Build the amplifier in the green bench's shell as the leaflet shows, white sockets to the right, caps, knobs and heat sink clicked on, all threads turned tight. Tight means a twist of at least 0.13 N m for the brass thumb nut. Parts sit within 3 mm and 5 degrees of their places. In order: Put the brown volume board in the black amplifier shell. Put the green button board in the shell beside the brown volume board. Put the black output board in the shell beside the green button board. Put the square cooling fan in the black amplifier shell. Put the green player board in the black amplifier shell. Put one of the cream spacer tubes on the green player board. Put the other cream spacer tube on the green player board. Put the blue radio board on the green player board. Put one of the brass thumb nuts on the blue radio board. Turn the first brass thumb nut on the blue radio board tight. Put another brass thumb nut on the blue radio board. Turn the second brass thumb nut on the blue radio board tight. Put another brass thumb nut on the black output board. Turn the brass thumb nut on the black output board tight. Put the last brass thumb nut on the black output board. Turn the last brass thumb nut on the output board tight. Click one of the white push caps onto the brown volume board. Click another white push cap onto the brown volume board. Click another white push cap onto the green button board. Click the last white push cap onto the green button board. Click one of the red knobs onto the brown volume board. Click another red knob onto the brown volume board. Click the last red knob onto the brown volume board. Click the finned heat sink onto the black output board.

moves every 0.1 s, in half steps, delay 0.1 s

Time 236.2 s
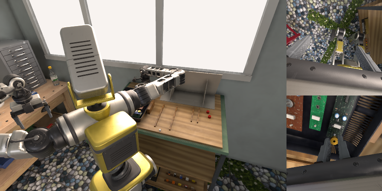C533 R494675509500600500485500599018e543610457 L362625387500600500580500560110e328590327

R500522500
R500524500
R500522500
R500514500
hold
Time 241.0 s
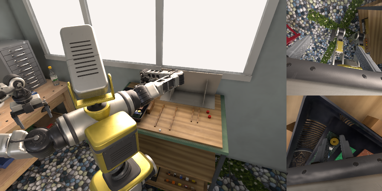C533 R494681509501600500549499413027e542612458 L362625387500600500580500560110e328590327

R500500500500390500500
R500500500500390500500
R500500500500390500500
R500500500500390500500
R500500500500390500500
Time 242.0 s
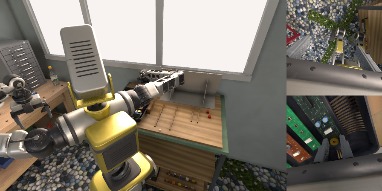C533 R494681509500600500554500584027e542612458 L362625387500600500580500560110e328590327

R500500500500390500500
R500500500500390500500
R500500500498392500500
R500500500498392500500
R500500500500390500500
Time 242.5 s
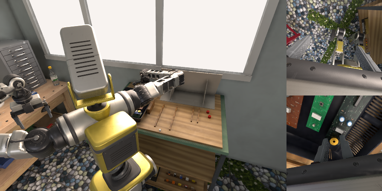C533 R494681509500600500457500590027e542613458 L362625387500600500580500560110e328590327

R500500500500390500500
R500500500500390500500
R500500500500390500500
R500500500500390500500
R500500500500392500500
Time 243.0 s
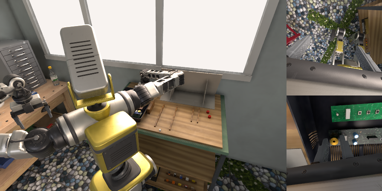C533 R494681509500600500400500510027e542613458 L362625387500600500580500560110e328590327

R500500500500418500500
R500500500500450500486
R500500500500476500500
hold
hold
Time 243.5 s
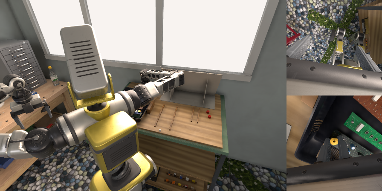C533 R494681509500600500410500457018e542613458 L362625387500600500580500560110e328590327

hold
R500500500500508500500
R500500500500516500500
R500500500500548500500
R500500500500586500500
R500500500500606500500
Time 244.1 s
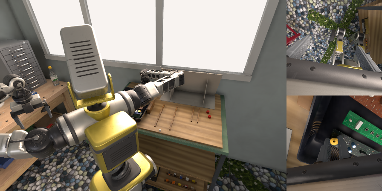C533 R494681509500600500404500474018e543613458 L362625387500600500580500560110e328590327

R500500500500608500500
R500500500500608500500
R500500500500610500500
R500500500500610500500
R500500500500610500500
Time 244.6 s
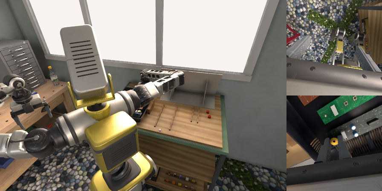C533 R494681509500600500426500567018e543613458 L362625387500600500580500560110e328590327

R500500500500610500500
R500500502500610500500
R500500502500610500500
R500500502500610500500
R500500502500610500500
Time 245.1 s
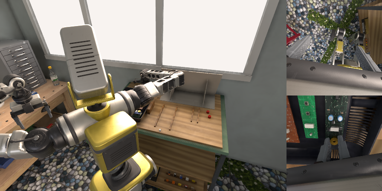C533 R494681509500600500519500598018e542613458 L362625387500600500580500560110e328590327

R500500502500610500500
R500500502500610500500
R500500502502610500500
R500500502502610500500
R500500502500610500500
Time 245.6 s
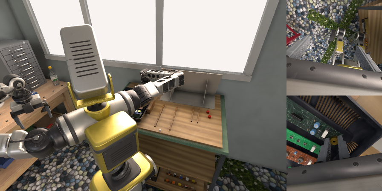C533 R494681509500600500594500535018e542613458 L362625387500600500580500560110e328590327

R500500502500610500500
R500498502500610500500
R500498502500610500500
R500498502500610500500e500494502
R500498502500610498500
